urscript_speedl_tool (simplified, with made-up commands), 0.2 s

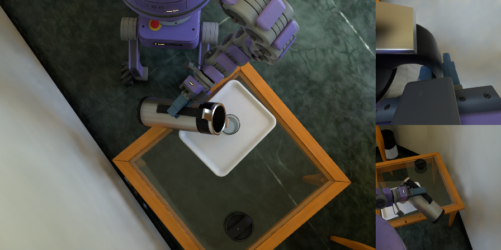R -52 1532 184, -68 25 -69, -42 -90 8, 19. Base. Camera 2187, -1 100 9, 100 1 0

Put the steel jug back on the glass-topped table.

speedl(in_tool([0.015, 0.019, 0.026, 0.09, -0.02, 0.13]), a=5)
rq_move(255)
set_base([0.000, 0.000, 0.00])
